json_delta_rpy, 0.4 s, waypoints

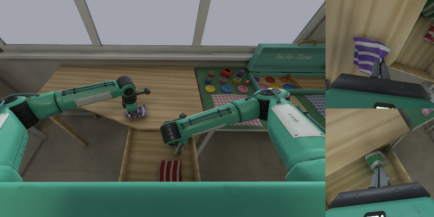R 427 -90 753, 32 -29 -91, -37 -92 16, 3. L 561 155 793, 0 -4 -100, -99 -17 1, 5. Base. Head 0 52. Camera 131 1 1395, 61 0 -79, 0 -100 0

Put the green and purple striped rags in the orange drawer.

{"right": {"position": {"x": 0.5, "y": 13.5, "z": -6.8}, "rotation": {"roll": -1.1, "pitch": 0.1, "yaw": 0.0}, "grip": 0.05}, "left": {"position": {"x": 0.0, "y": 0.2, "z": 0.0}, "rotation": {"roll": 0.0, "pitch": -0.1, "yaw": 0.0}, "grip": 0.00}}
